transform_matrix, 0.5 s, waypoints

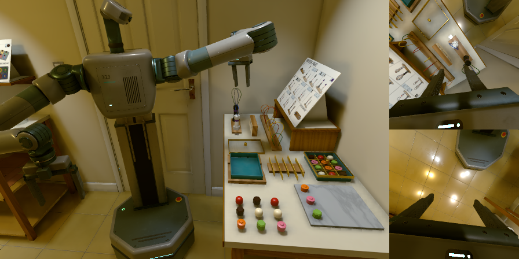R 466 -236 78, 0 0 -100, 0 100 0, 128. L -44 648 279, 0 13 -99, -74 -67 -9, 63. Base. Camera 1152 160 635, -88 14 -45, 18 98 -6
right matrix: -1.000 0.000 -0.002 0.466 0.000 1.000 0.002 -0.236 0.002 0.002 -1.000 0.078; gripper: 0.128
left matrix: 0.677 -0.736 0.002 -0.044 -0.730 -0.670 0.133 0.648 -0.097 -0.091 -0.991 0.279; gripper: 0.063
base: 0.000 0.000 0.000

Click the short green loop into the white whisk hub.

right matrix: -1.000 0.001 0.000 0.465 0.001 1.000 0.004 -0.236 0.000 0.004 -1.000 0.078
left matrix: 0.823 -0.568 -0.014 0.087 -0.566 -0.822 0.072 0.682 -0.053 -0.052 -0.997 0.243; gripper: 0.062
base: 0.000 -0.001 0.000
